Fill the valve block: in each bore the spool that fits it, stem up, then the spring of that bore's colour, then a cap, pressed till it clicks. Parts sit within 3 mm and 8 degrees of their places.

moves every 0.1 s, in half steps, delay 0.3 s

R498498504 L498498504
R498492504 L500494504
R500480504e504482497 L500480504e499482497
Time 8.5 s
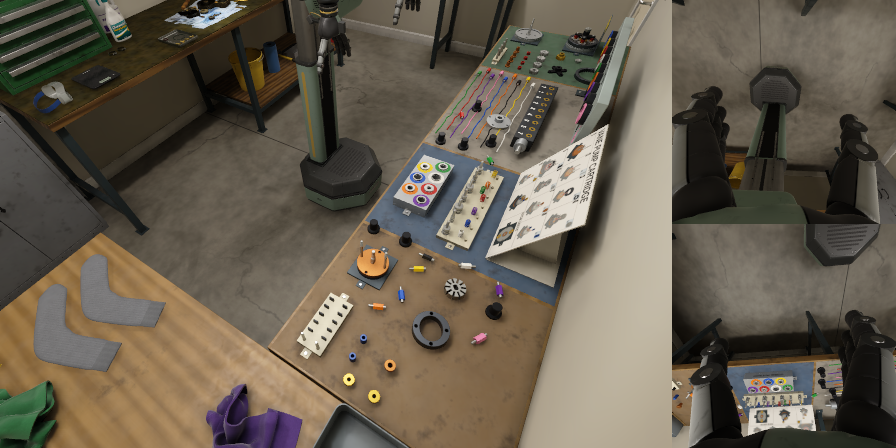C551 R490647554499600500556500583126t500425645i523574647m500574647r477574647e424555585 L561640624500600500444500417126t500576645i523426647m500426647r477426647e587554695

R500462504e504464497 L500464504e499466497
R500450504e503454499 L498450504e496456498
R498448504e502456501 L498450504e496456498
R499452502e503458499 L498452504e496456498
R499458502e504460497 L498458504e499460497
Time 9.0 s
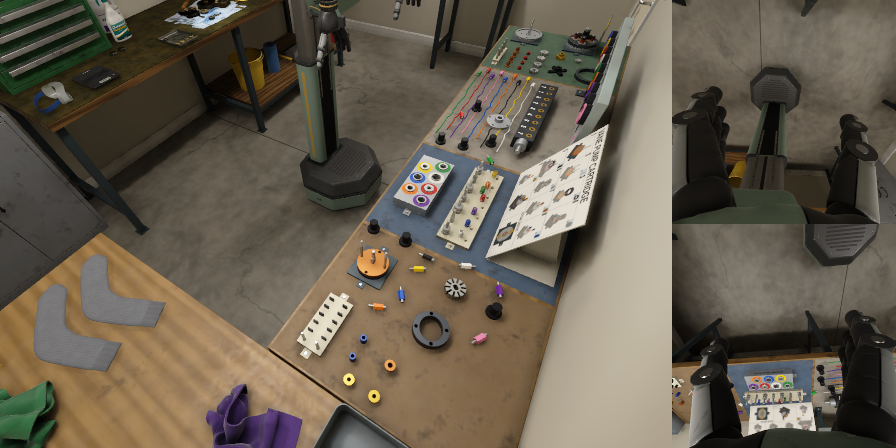C551 R490639554499600500556500583126t500425645i523574647m500574647r477574647e424549586 L561631624500600500444500417126t500576645i523426647m500426647r477426647e586547695

R500466504e503464495 L501466503e502466496
R500478504e503470490 L501478503e504474493
hold
hold
R498498504
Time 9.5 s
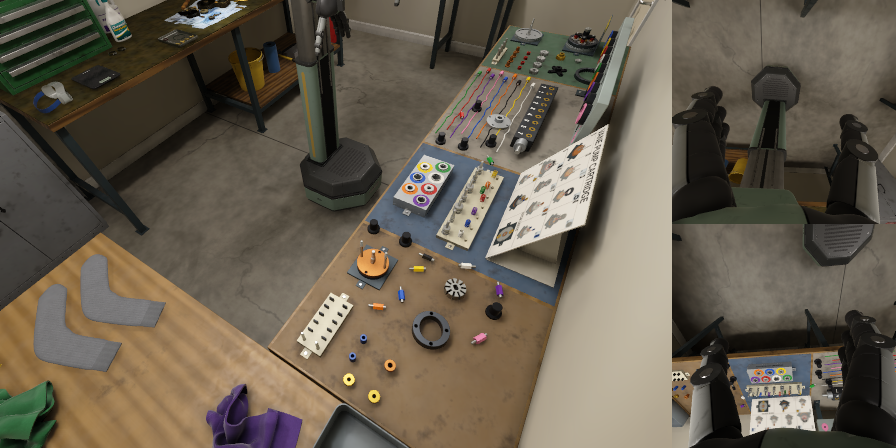C551 R490630554499600500556500583126t500425645i523574647m500574647r477574647e424539586 L561623624500600500444500417126t500576645i523426647m500426647r477426647e587537695

hold
hold
Li500498499r500498499
Li500491496r500491496
Li500483491r500483491
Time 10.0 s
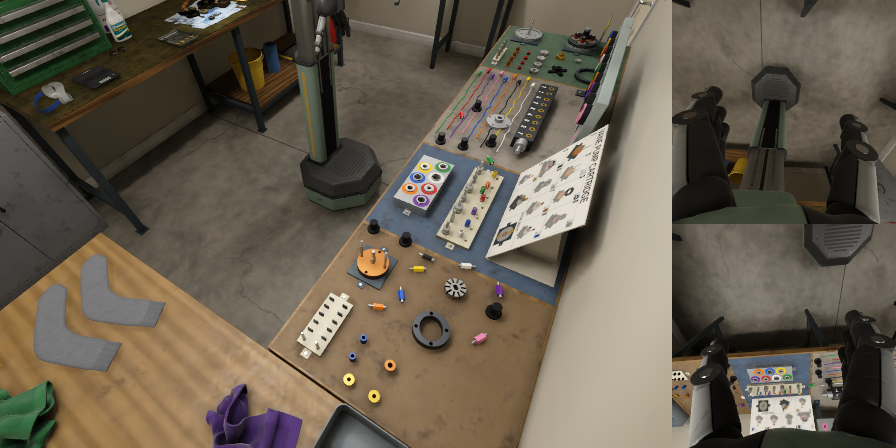C551 R489630554499600500556500583126t500425645i523574647m500574647r477574647e424538585 L561623624500600500444500417126t500576645i523426646m500426647r477426646e587537695

Li500481489r500481489
Li500480487r500480487
Li500485490r500485490
hold
hold
Li500499499r500499499
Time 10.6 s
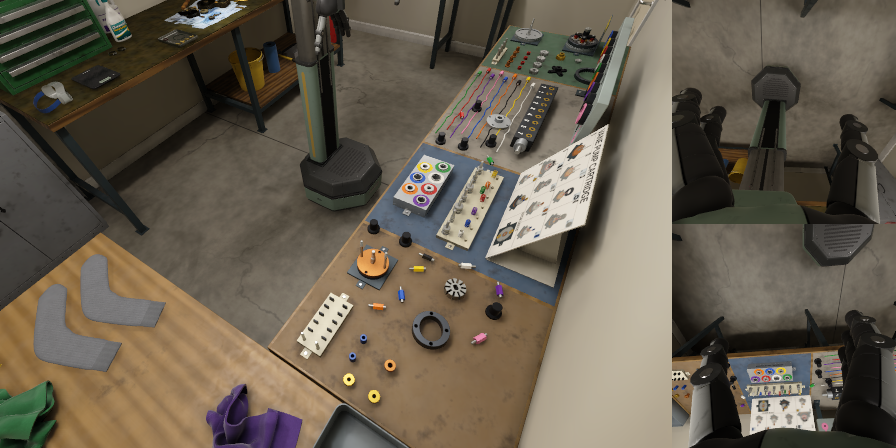C551 R489630554499600500556500583126t500425645i523574647m500574647r477574647e424538585 L561623624500600500444500417126t500576645i523403634m500426647r477403634e587537695

L498498504500476500500t500496500m500504500e491492500
L498498504500436500500t500493500m500507500e491492500
L498498504500408500500t500490500m500510500e493492501
L498498504498398499500t500489500m500510500
L500498504500396500500t500490500m500511500e498500499
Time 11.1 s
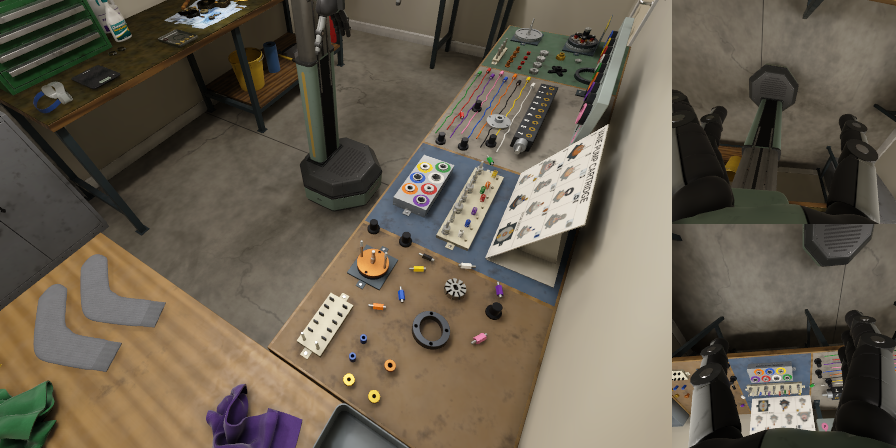C551 R489630554499600500556500583126t500425645i523574647m500574647r477574647e424538585 L561623624500600500473500404122t500571645i523399631m500431647r477399631e586536695

L500500504500396500500t500492500m500511500e496500498
L500498504500398500500t500494500m500511500e499502497
L498500504500398500500t500495500m500511500e499502497
L511500514500412500500t500494499m500511500
L530502535500436500500t500493499m500511500e526506528
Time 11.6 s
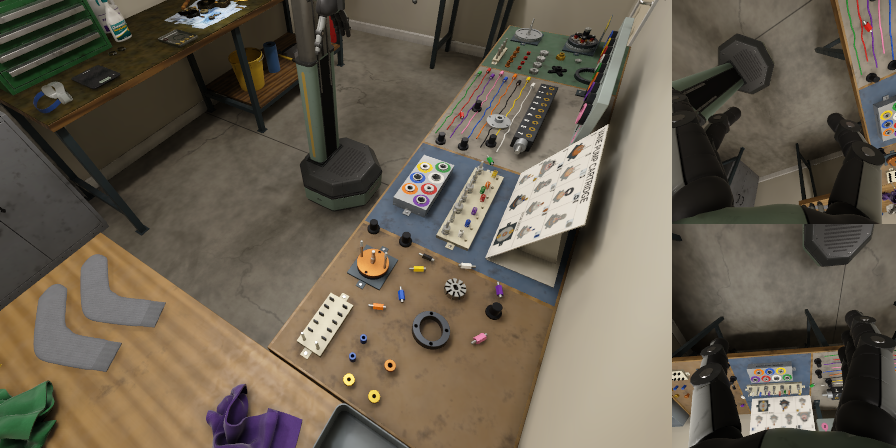C551 R490630554499600500556500583126t500425645i523574647m500574647r477574647e424538586 L561623624500600500557500418096t500559646i523399631m500446647r477399631e586536695

L542504550499456502500t500492499m500511500e525494548
L549504555499464502500t500491500m500512500e524492554
L547504554499464502500t500491500m500512500e529504550
L548506553499464502500t500491500m500512500e532512549
L544506551500464500500t500491500m500512500
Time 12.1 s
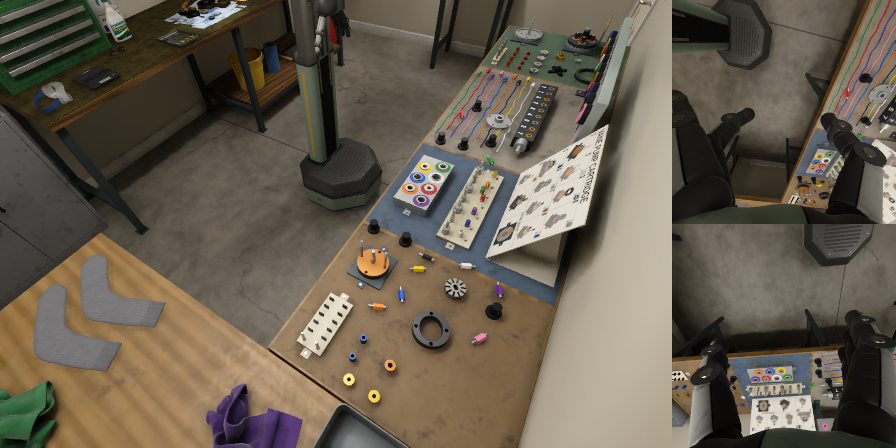C551 R490630554499600500556500583126t500425645i523574647m500574647r477574647e424538585 L569624633499600500593501462071t500550645i523399631m500462647r477399631e591535705

L546504552502464501500t500491500m500512500
L546504552502464501500t500490500m500506500
L548506553500464500500t500489500m500505500e511500555
L547504554499464502500t500488500e503494557
L545504553499464502500t500488500e508502555
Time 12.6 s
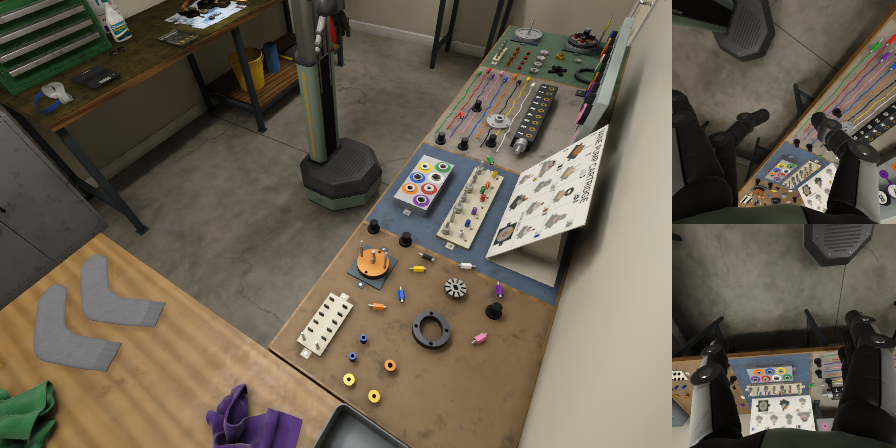C551 R489630554499600500556500583126t500425645i523574647m500574647r477574647e424538585 L582626646498600499600502496043t500539645i523399631m500478647r477399631e600539719

L545504553500462500500
L548504553500462500500t500497499i500499499m500506498r500499499
L547506550500464500500t500499500m500501500
L546506552500464500500t500496500e506512547
L545504553499464502500t500497500m500501500e494500548
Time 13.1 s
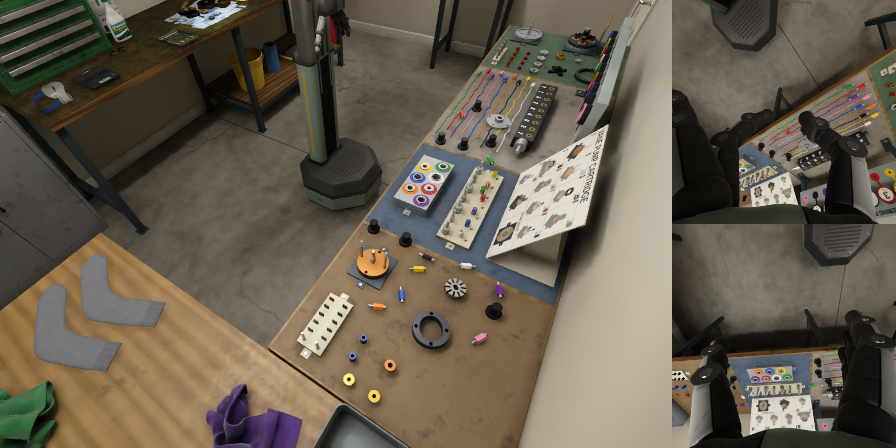C551 R489630554499600500556500583126t500425645i523574647m500574647r477574647e424538585 L596627659498600498595503531026t500525645i523399631m500481647r477399631e602541735

L545504553499464502500t500494498i500500499m500507497r500500499e493500546
L545504553500464500500t500498500i500498498m500499500r500498498e499510542
L546506552502464501500t500498500i500496497r500496497e503518539
L547506550502464501500i500496496r500496496e504520538
L547504550500464500500e503518539
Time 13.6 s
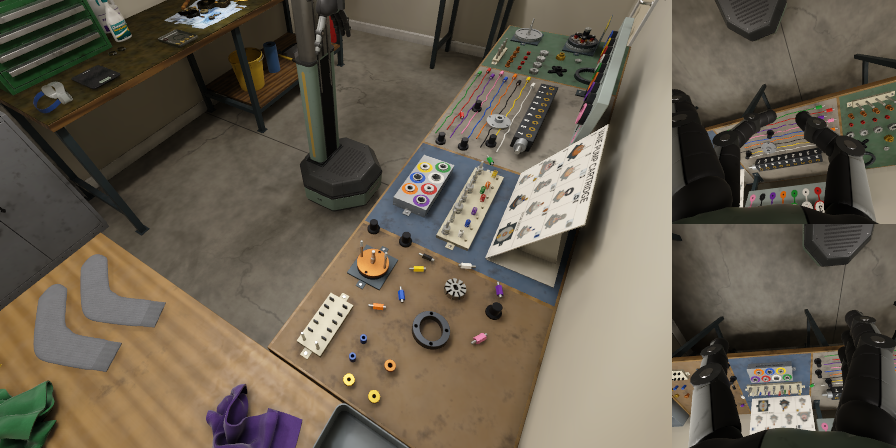C551 R489630554499600500556500583126t500425645i523574647m500574647r477574647e424538585 L609629673497600496579504561017t500521644i523401633m500486645r477401633e603543749

L546504552500464500500e501518538
L543506553500464500500e500520536
L533504541500472500500
L514500520500486500500
hold
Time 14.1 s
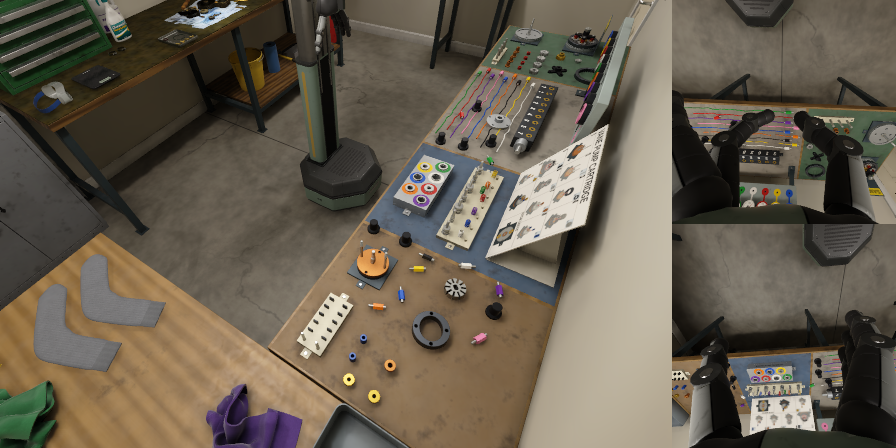C551 R490630554499600500556500583126t500425645i523574647m500574647r477574647e424538585 L622631686497600495553505584021t500521645i523398629m500482647r477398629e603549761

L498498499
hold
hold
hold
L498498504
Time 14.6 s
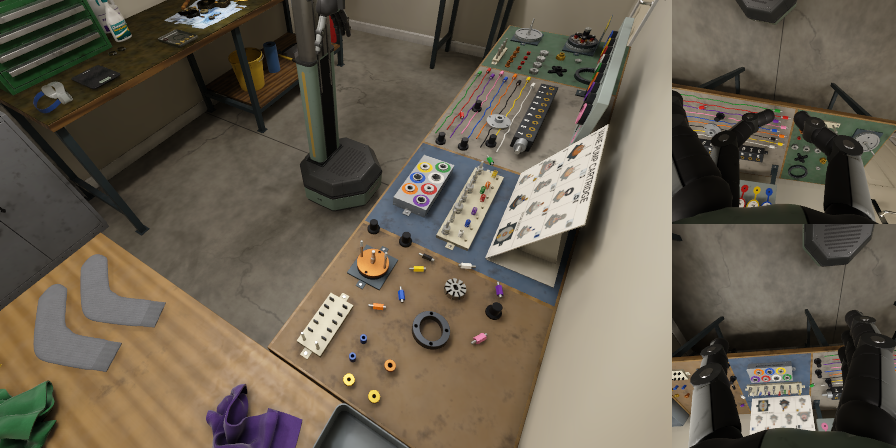C551 R490630554499600500556500583126t500425645i523574647m500574647r477574647e424538585 L624631688498600495548505588021t500521645i523398629m500481647r477398629e603550762

hold
L496498503
hold
hold
hold
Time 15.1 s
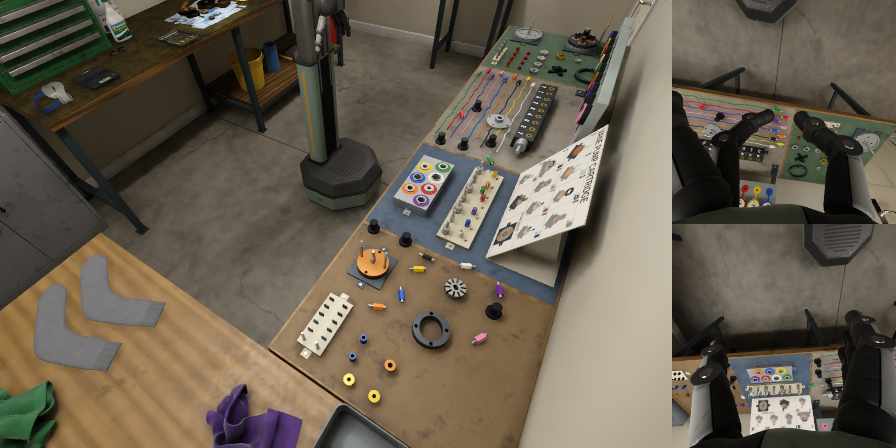C551 R490630554499600500556500583126t500425645i523574647m500574647r477574647e424538585 L624631688498600495548505588021t500521645i523398629m500481647r477398629e603550762

B501497500
B503493499
B506488498
L497498496 B509483498
B511477497
B513472497
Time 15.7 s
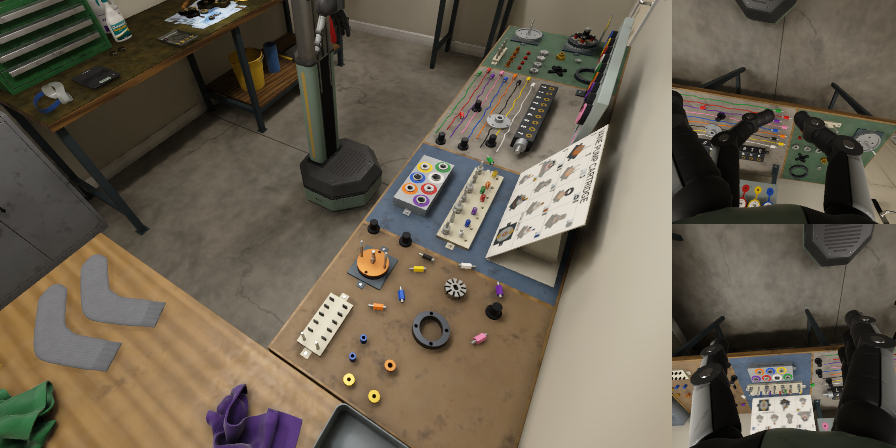C551 R489630552499600500556501583126t500425645i523574647m500574647r477574647e423538583 L623631686498600495548506587021t500521645i523398629m500481647r477398629e603550759

B516468496
B518465496
B519460495
B521456494
B523452494
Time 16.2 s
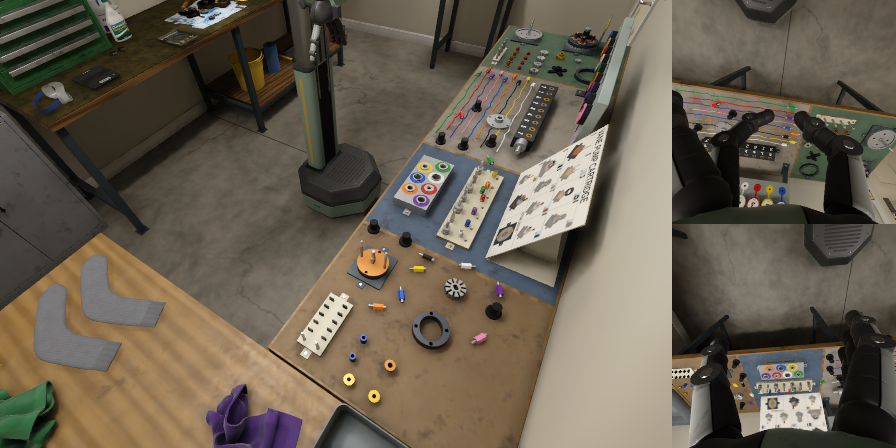C551 R485630534499600500558500582126t500425645i523574647m500574647r477574647e420538566 L621631666497600495549506587021t500521645i523398629m500481647r477398629e601550740

B524449494
B526445493
B528442492
B529441493
B530438493
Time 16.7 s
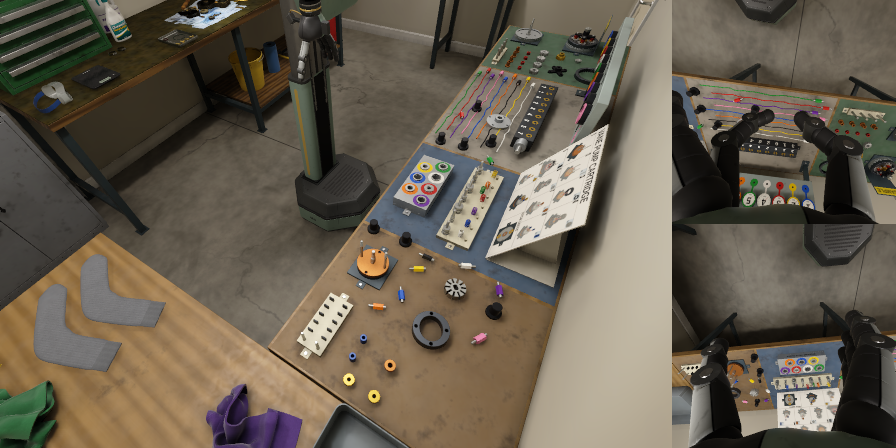C551 R477630506499600500559501580126t500425645i523574647m500574647r477574647e412538539 L616631634497600495551506586021t500521645i523398629m500481647r477398629e598550708

B530436492
B530436492
B531435492
B532433491
B532434491
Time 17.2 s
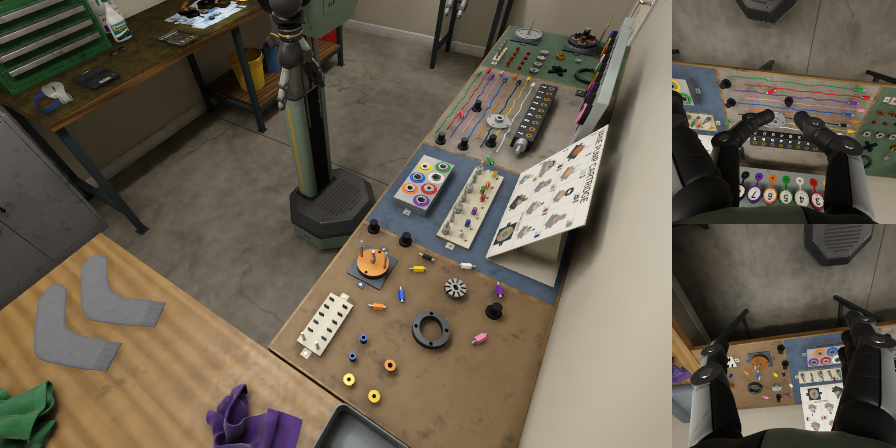C551 R465630468499600500562500579126t500425645i523574647m500574647r477574647e402538504 L608631593497600495554505584021t500521645i523398629m500481647r477398629e592550668

B532434492
B532433492
B531434492
B531437492
B530438492
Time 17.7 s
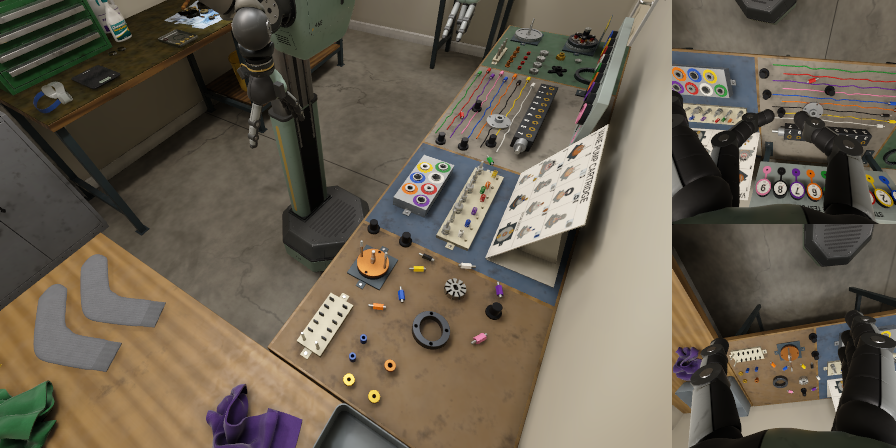C551 R451630425499600500564500576126t500425645i523574647m500574647r477574647e390538467 L598631545497600495557505582021t500521645i523398629m500481647r477398629e585550625

B529440492
B528442493
B526445494
B525448494
B523452494
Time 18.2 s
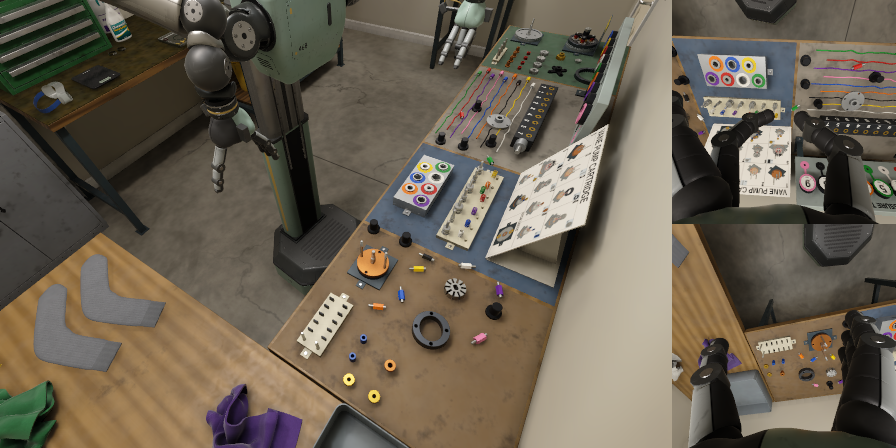C551 R438630393499600500566500575126t500425645i523574647m500574647r477574647e377538433 L589630509497600496559505581021t500521645i523398629m500481647r477398629e578550585

B522455494
B519460495
B518463495
B516468496
B513472497
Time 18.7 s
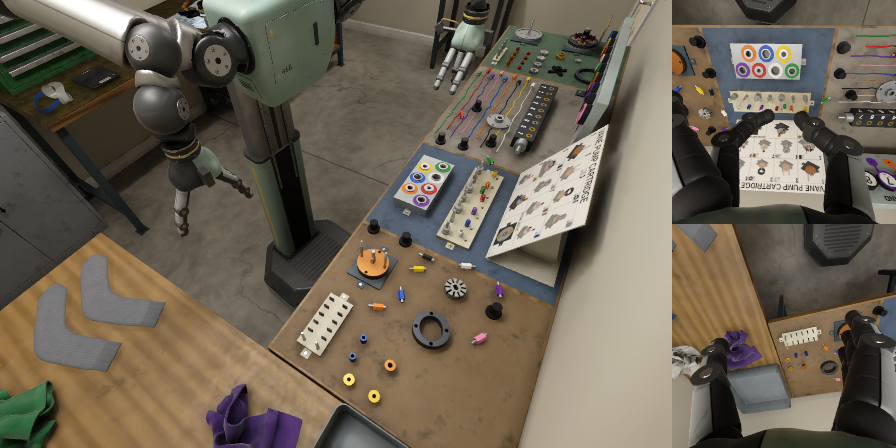C551 R427630366499600500568500573126t500425645i523574647m500574647r477574647e367538407 L580630478497600496561505579021t500521645i523398629m500481647r477398629e571550555

B511477497
B509482497
B506488498
B504492499
hold
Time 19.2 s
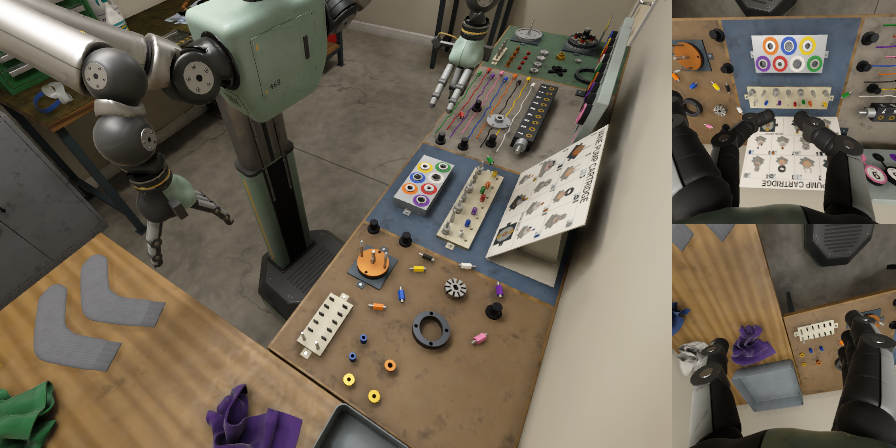C551 R421631351500600500569500572126t500425645i523574647m500574647r477574647e361538393 L575630461497600496562505578021t500521645i523398629m500481647r477398629e567550538

hold
hold
L500522491
L500546473500502500500
L501568458
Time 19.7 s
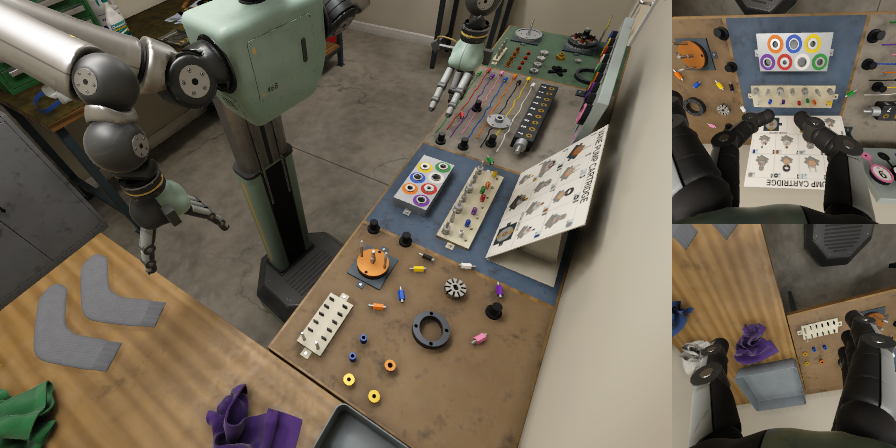C551 R420630349499600500569500572126t500425645i523574647m500574647r477574647e361538391 L575631459497600496562505578021t500521645i523398629m500481647r477398629e567550536

L501582449500504500500
L501592447
L501594447498504499500
L501594449e522554433
L500592451498502499500e518558431
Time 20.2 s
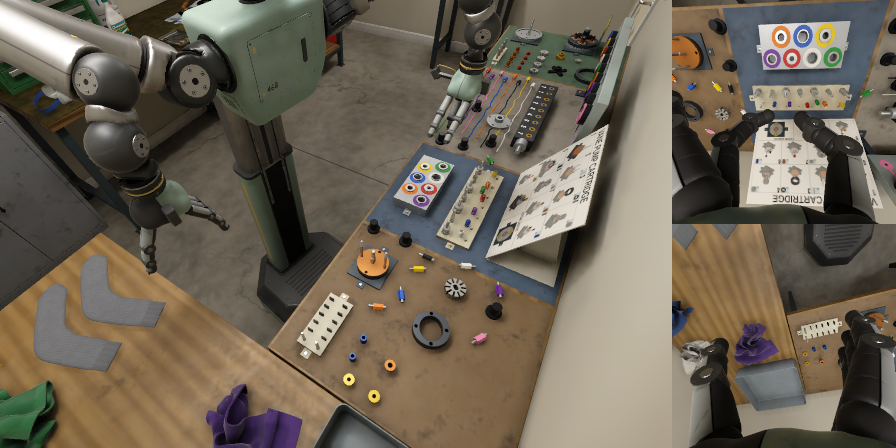C551 R420630349499600500569500572126t500425645i523574647m500574647r477574647e361538391 L575652446496600497564505577021t500521645i523397629m500481647r477398629e572556522

L499594448498504499500e517568430
L501594445498504499500e512572430
L501594447498504499500e503564430
L501594447
L503592448498504499500
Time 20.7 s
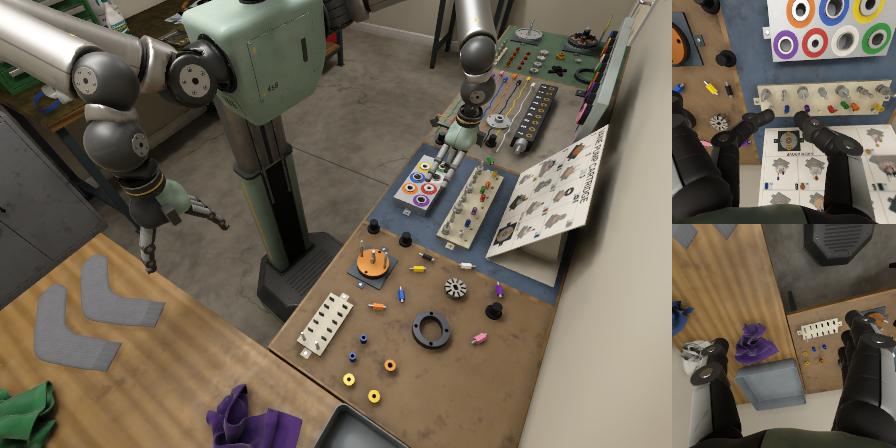C551 R420630349499600500569500572126t500425645i523574647m500574647r477574647e361538391 L576676432496600496566505575021t500521645i523397629m500481647r477398629e577573503

L502586452
L502570461498502499500
L501552471498502499500
L500526487
L499508497
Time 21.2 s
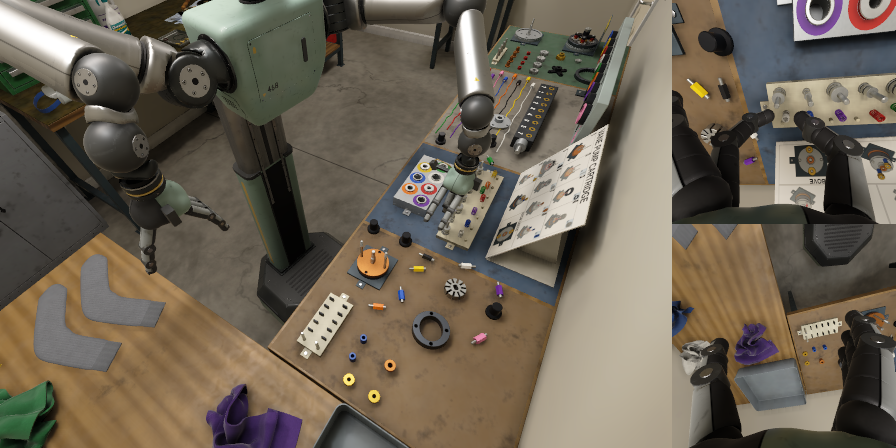C551 R420630349499600500569500572126t500425645i523574647m500574647r477574647e361538391 L576700418496600496568505573021t500521645i523397629m500481647r477398629e574588485

hold
hold
L498510504t500499500m500502500
L498524504t500496500m500504500
L498532504m500505500e495518487
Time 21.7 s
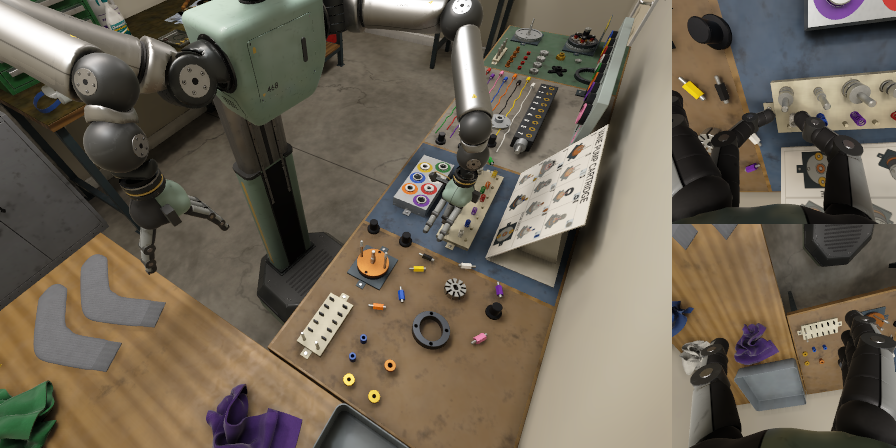C551 R420630349499600500569500572126t500425645i523574647m500574647r477574647e360538391 L576704416496600496568506573021t500521645i523397629m500481647r477398629e573591482

L500528504501500498500t500496500m500505500
L500518504t500496500m500505500
L498508504t500496500m500505500
L499502502t500496500m500505500
Lt500496500m500505500
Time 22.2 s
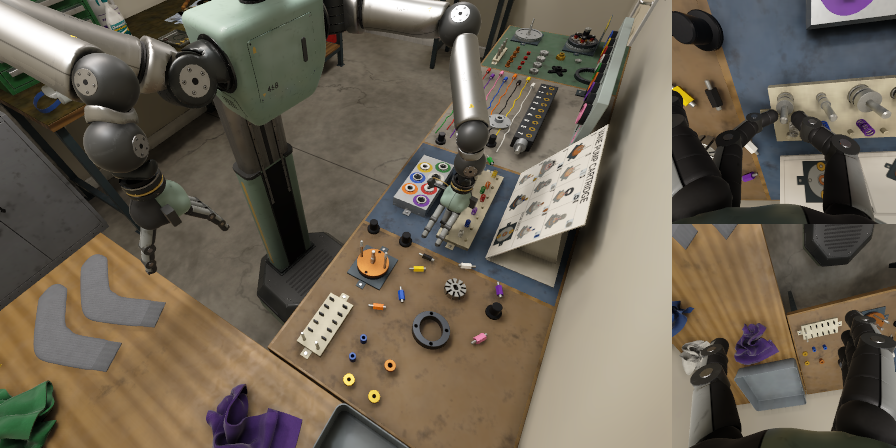C551 R420630349499600500569500572126t500425645i523574647m500574647r477574647e361538391 L576710416497600496568505573012t500516645i523397629m500487647r477398629e572595480

Lt500496500m500501500
L500500504t500498499i500501501m500505498r500501501
Lt500495498i500503503m500510495r500503503
Lt500492496i500506505m500515493r500506505
Li500506505r500506505
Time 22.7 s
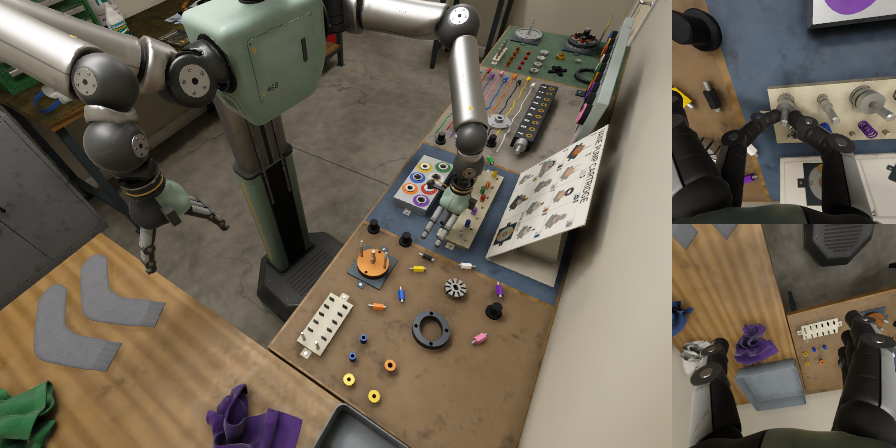C551 R420630349499600500569500572126t500425645i523574647m500574647r477574647e361538391 L576711416497600496568505573005t500513645i523398629m500490647r477398629e572595480

Li500506505m500514494r500506505
L501496503t500492497i500506505r500506505
Li500507505r500507505
L501488503i500507504r500507504
L498474504i500507504r500507504
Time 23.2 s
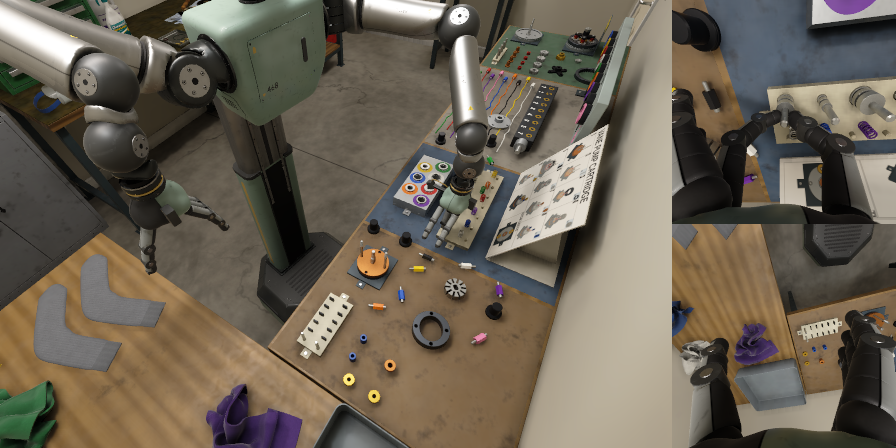C551 R420630349499600500569500572126t500425645i523574647m500574647r477574647e361538391 L576711416497600496568505573004t500512644i523405635m500491646r477405635e572595480

L497460505i500507504r500507504
L496450509i500507504r500507504
L489452523i500507504r500507504
L477460547499500502500i500507503r500507503
L466474568e521474562
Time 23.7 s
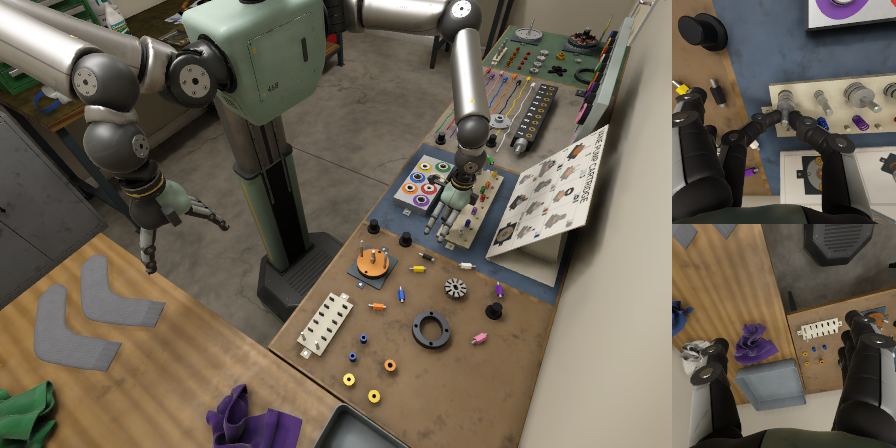C551 R420630349499600500569500572126t500425645i523574647m500574647r477574647e361538391 L576704417497600496568505573004t500513645i523415642m500491646r477415642e573591483

L459484583e520478568
L456490585e516486563
L459494578e513492560
L466496564e509496549
L473496549e508504542
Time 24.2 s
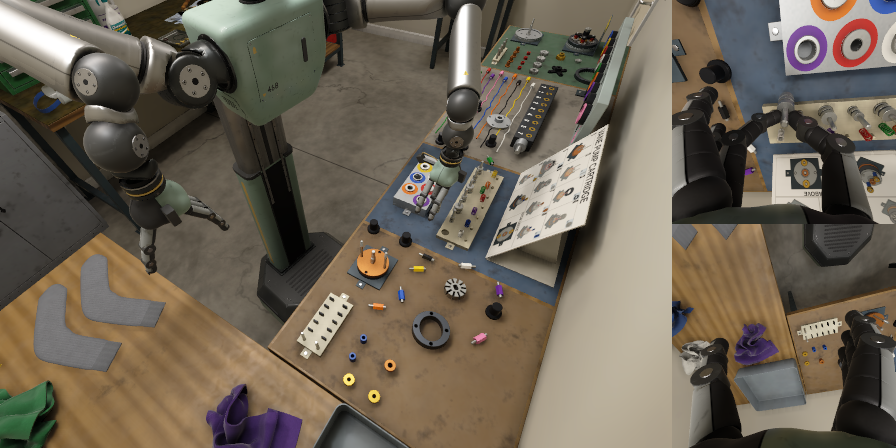C551 R420630349499600500569500572126t500425645i523574647m500574647r477574647e361538391 L567697434497600496568506573004t500513645i523422645m500491646r477422645e578585499

L485496530499500502500e506508529
L493498514e502506514
hold
hold
hold
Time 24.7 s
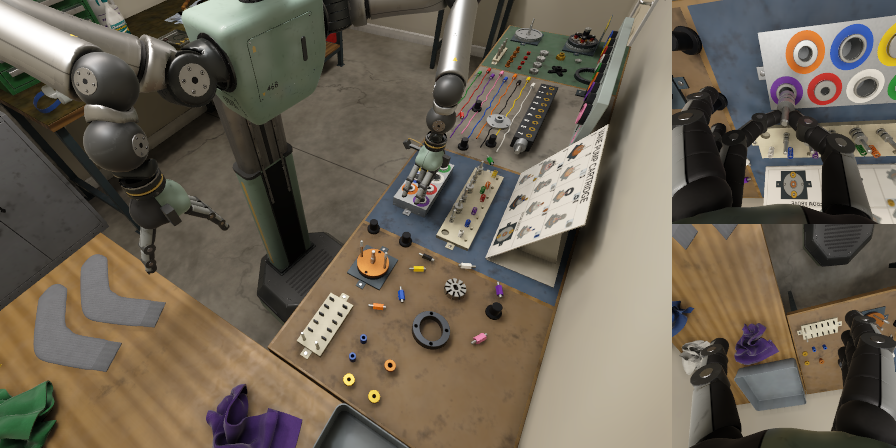C551 R420630349499600500569500572126t500425645i523574647m500574647r477574647e361538391 L561697445496600495568506573003t500513645i523422645m500492646r477422645e580585510

hold
L500508500
L501518498502500501500
L500516500
L500510500e502520501
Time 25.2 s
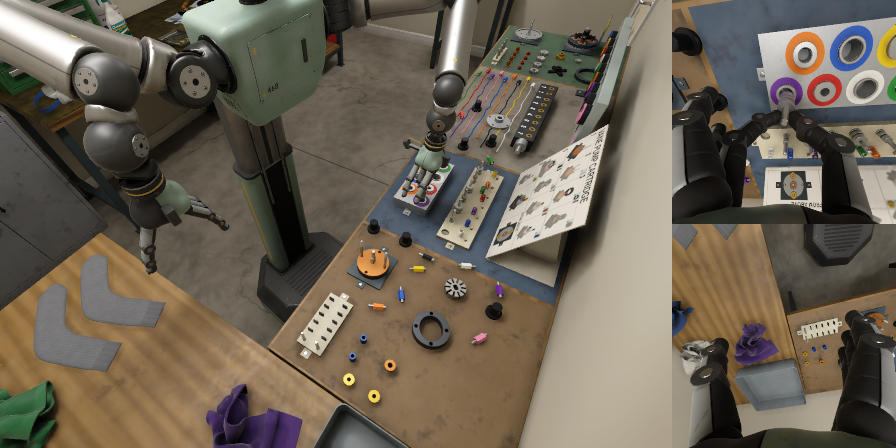C551 R420630349499600500569500572126t500425645i523574647m500574647r477574647e361539391 L561698445496600495568506573003t500513645i523422645m500492646r477422645e580586509

L499508502e504522506
L498510504e503518504
L499514502e500516496
L498522504
L499522502
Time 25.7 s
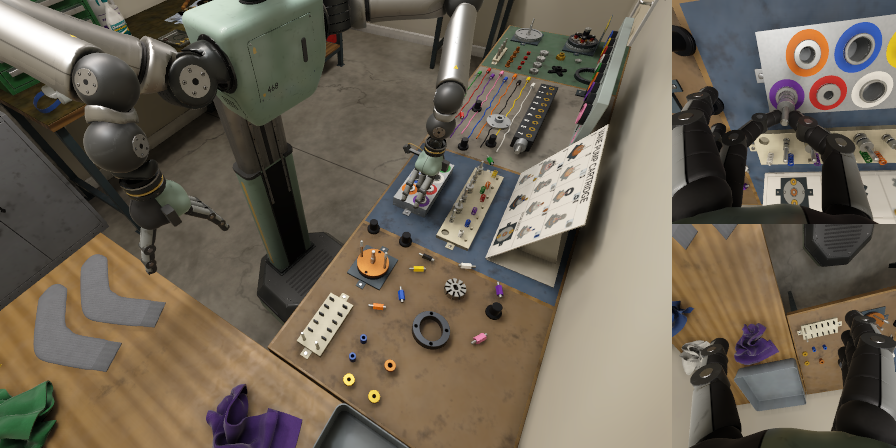C551 R420630349499600500569500572126t500425645i523574647m500574647r477574647e361538391 L561701444495600496568506573003t500513645i523422645m500492646r477422645e580590508

L500524504
L501518503
L499514502t500493497m500510496
L499510502t500498499m500503499
L498506504t500501500m500499500
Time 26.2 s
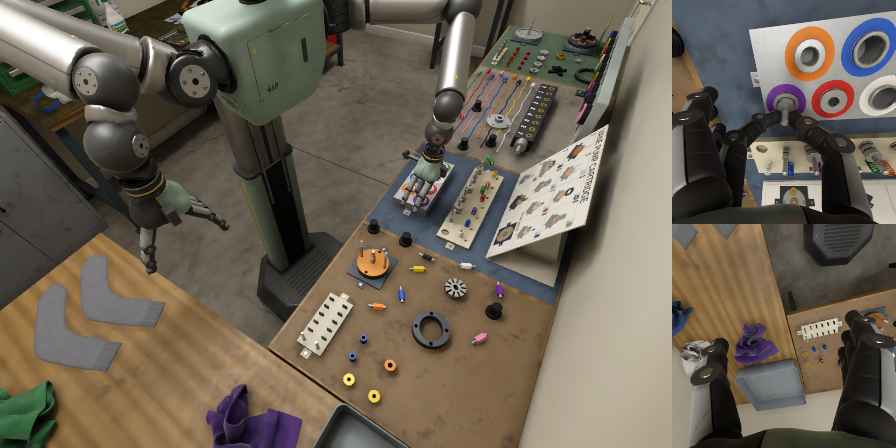C551 R420630349499600500569500572126t500425645i523574647m500574647r477574647e361538391 L561708444495600496568506573003t500513645i523422645m500492646r477422645e580595507

hold
Lt500501500m500499500
L499500502t500501500
Lt500502500i500498499m500498500r500498499
Lt500502500
